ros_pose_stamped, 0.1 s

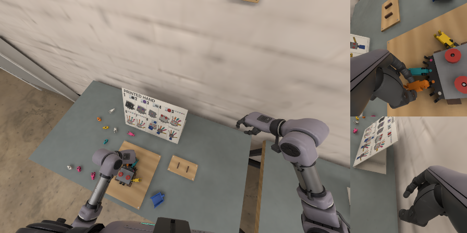R 420 -302 299, 0 0 -100, 71 70 0, 13, tips 15 27 124, 22 66 125, 5 44 74, -11 40 66, -27 38 59. L 223 301 46, 2 31 -95, -15 94 30, 4, tips 15 -32 124, 22 -59 125, 5 -44 63, -12 -43 55, -28 -40 51. Base. Camera 218 6 843, 39 4 -92, 11 -99 0
right_pose: {position: {x: 0.4200, y: -0.3021, z: 0.2986}, orientation: {x: -0.384, y: -0.923, z: 0.002, w: 0.000}}
right_gripper: {position: 0.0131}
right_thumb: {thumb_x: 0.0150, thumb_y: 0.0268, thumb_z: 0.1245}
right_index: {index_x: 0.0222, index_y: 0.0662, index_z: 0.1253}
right_middle: {middle_x: 0.0050, middle_y: 0.0436, middle_z: 0.0743}
right_ring: {ring_x: -0.0113, ring_y: 0.0401, ring_z: 0.0659}
right_little: {little_x: -0.0270, little_y: 0.0376, little_z: 0.0594}
left_pose: {position: {x: 0.2230, y: 0.3012, z: 0.0461}, orientation: {x: -0.072, y: 0.985, z: 0.153, w: 0.022}}
left_gripper: {position: 0.0044}
left_thumb: {thumb_x: 0.0147, thumb_y: -0.0324, thumb_z: 0.1237}
left_index: {index_x: 0.0215, index_y: -0.0593, index_z: 0.1250}
left_middle: {middle_x: 0.0050, middle_y: -0.0444, middle_z: 0.0630}
left_ring: {ring_x: -0.0118, ring_y: -0.0429, ring_z: 0.0554}
left_little: {little_x: -0.0278, little_y: -0.0404, little_z: 0.0510}
base: {forward: 0.0000, left: 0.0000, turn_left: 0.000}

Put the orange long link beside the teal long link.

right_pose: {position: {x: 0.4198, y: -0.3021, z: 0.2986}, orientation: {x: -0.385, y: -0.923, z: 0.002, w: 0.000}}
right_gripper: {position: 0.0136}
right_index: {index_x: 0.0223, index_y: 0.0663, index_z: 0.1252}
right_middle: {middle_x: 0.0050, middle_y: 0.0436, middle_z: 0.0736}
right_ring: {ring_x: -0.0115, ring_y: 0.0402, ring_z: 0.0661}
right_little: {little_x: -0.0271, little_y: 0.0374, little_z: 0.0593}
left_pose: {position: {x: 0.2229, y: 0.3011, z: 0.0400}, orientation: {x: -0.095, y: 0.984, z: 0.150, w: 0.023}}
left_gripper: {position: 0.0000}
left_thumb: {thumb_x: 0.0180, thumb_y: -0.0455, thumb_z: 0.1197}
left_index: {index_x: 0.0206, index_y: -0.0461, index_z: 0.1200}
left_ring: {ring_x: -0.0117, ring_y: -0.0430, ring_z: 0.0553}
left_little: {little_x: -0.0276, little_y: -0.0405, little_z: 0.0510}
